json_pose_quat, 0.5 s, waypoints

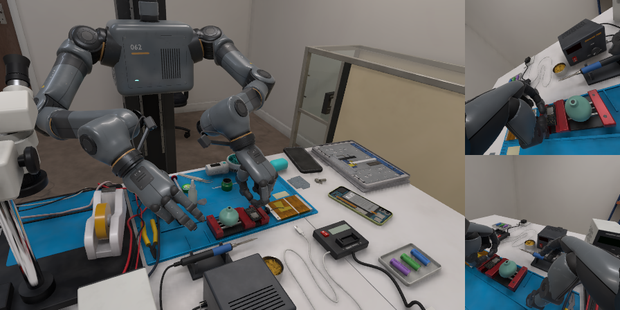R 725 -91 87, 2 56 -83, 99 11 9, 78, tips 16 -1 123, 28 94 125, 6 94 125, -13 40 67. L 719 81 50, 0 0 -100, -93 -38 0, 0, tips 17 -35 108, 25 -53 109, 6 -45 65, -13 -42 58. Camera 1196 -231 492, -78 40 -48, 43 90 6
{"right": {"position": [0.725, -0.091, 0.087], "rotation": [0.184, -0.627, -0.723, -0.225], "gripper": 0.078, "thumb": [0.016, -0.001, 0.123], "index": [0.028, 0.094, 0.125], "middle": [0.006, 0.094, 0.125], "ring": [-0.013, 0.040, 0.067]}, "left": {"position": [0.719, 0.081, 0.050], "rotation": [0.001, -0.831, 0.557, -0.001], "gripper": 0.000, "thumb": [0.017, -0.035, 0.108], "index": [0.025, -0.053, 0.109], "middle": [0.006, -0.045, 0.065], "ring": [-0.013, -0.042, 0.058]}}

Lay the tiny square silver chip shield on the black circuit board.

{"right": {"position": [0.725, -0.091, 0.088], "thumb": [0.017, 0.000, 0.123], "ring": [-0.013, 0.040, 0.066]}, "left": {"position": [0.721, 0.082, 0.038], "rotation": [0.001, -0.765, 0.644, -0.001], "gripper": 0.001, "thumb": [0.018, -0.039, 0.106], "index": [0.025, -0.050, 0.107], "middle": [0.006, -0.044, 0.066]}}
